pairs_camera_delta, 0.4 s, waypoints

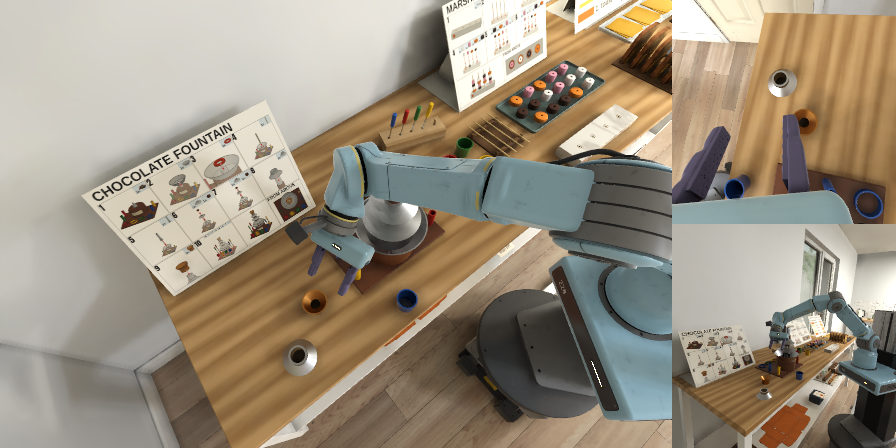R -35 83 606, -37 87 33, -82 -47 33, 54. Camera 1555, -7 -50 -87

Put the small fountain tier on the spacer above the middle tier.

position x=-54 y=+125 z=+56 rotation rx=+0.5 ry=+0.0 rz=-0.2
